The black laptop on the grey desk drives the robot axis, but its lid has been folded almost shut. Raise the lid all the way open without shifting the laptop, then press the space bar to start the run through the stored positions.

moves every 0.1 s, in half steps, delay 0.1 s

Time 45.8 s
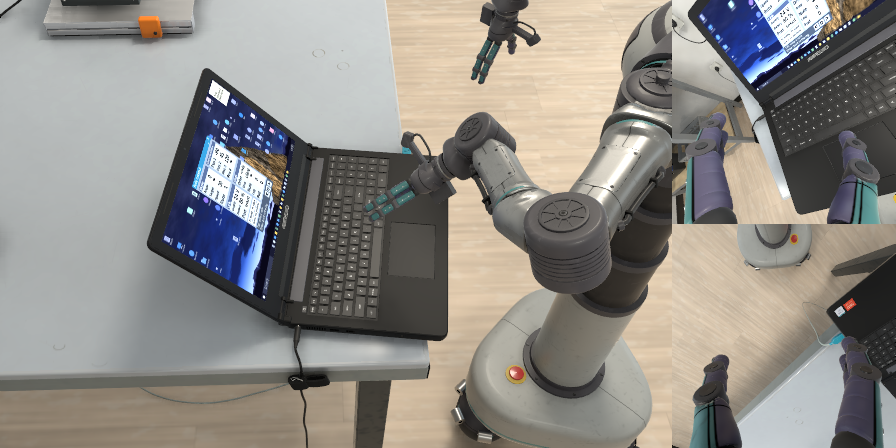C552 R569699492500600500432500427083t500450596i508549597m492549597e613622500 L519698413429570497547550573083t500550596i508451597m492451597e563652362

hold
hold
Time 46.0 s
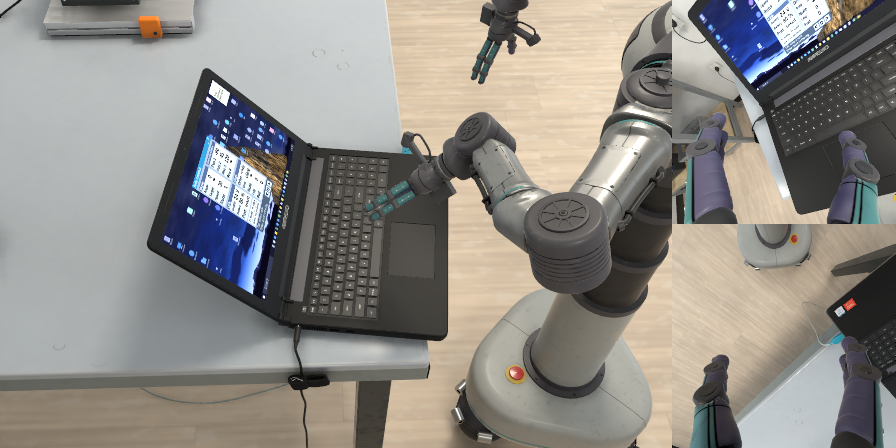C552 R569699492500600500432500427083t500450596i508549597m492549597e613622500 L519698413429570497547550573083t500550596i508451597m492451597e563652362

hold
hold
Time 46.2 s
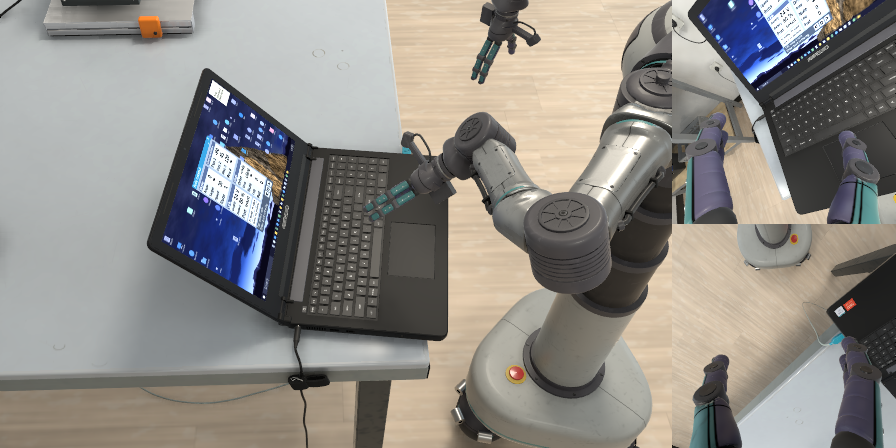C552 R569699492500600500432500427083t500450596i508549597m492549597e613622500 L519698413429570497547550573083t500550596i508451597m492451597e563652362

hold
hold
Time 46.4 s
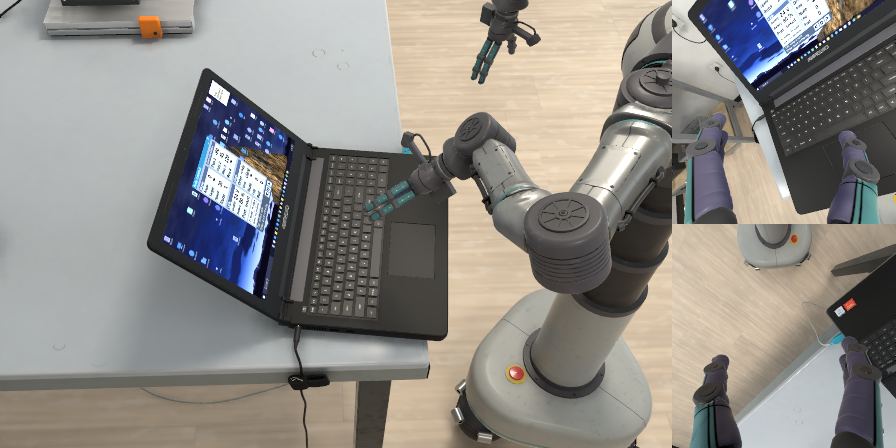C552 R569699492500600500432500427083t500450596i508549597m492549597e613622500 L519698413429570497547550573083t500550596i508451597m492451597e563652362

hold
hold
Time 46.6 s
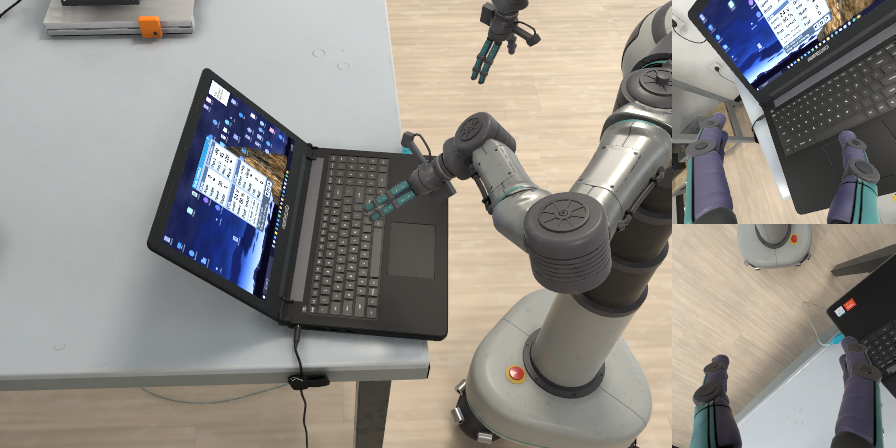C552 R569699492500600500432500427083t500450596i508549597m492549597e613622500 L519698413429570497547550573083t500550596i508451597m492451597e563652362

hold
hold
